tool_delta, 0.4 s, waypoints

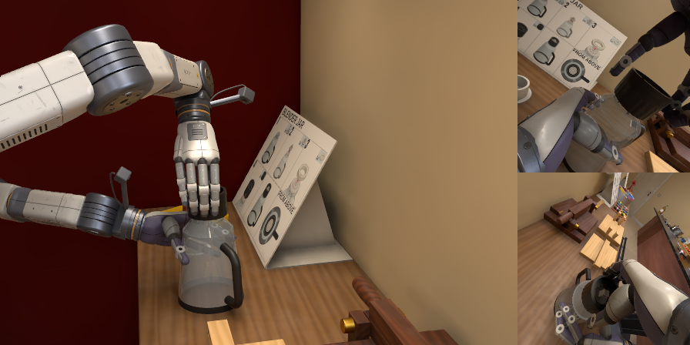R -96 344 995, 0 100 0, 17 0 -99, 88, tips 15 -6 124, 21 98 125, 4 97 126, -13 95 122, -28 96 106. L -98 444 1004, 72 34 -61, -65 1 -76, 96, tips 14 16 121, 21 -99 126, 5 -97 126, -12 -98 123, -28 -92 108. Base. Camera 541, 0 29 96, 100 2 0

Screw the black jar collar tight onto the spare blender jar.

R500500501500500408495t500503500i500498500m500500500r500501500l500501500 L499499501500500499489t499460505i499516502m500510499r501506500l500502501 B500500500
